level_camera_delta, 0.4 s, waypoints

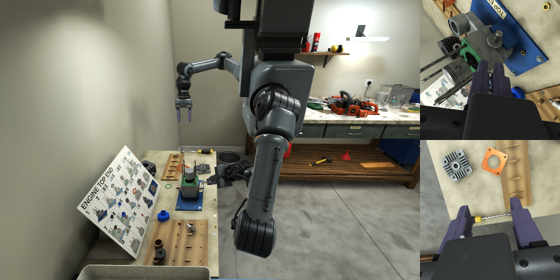R -152 469 1162, 0 97 -26, -100 1 2, 52. L 5 628 784, -58 66 48, 15 66 -73, 8. Base. Camera 772, 0 46 89, 100 0 0

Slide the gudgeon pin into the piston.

R500500500500500500500 L477496546504496530497
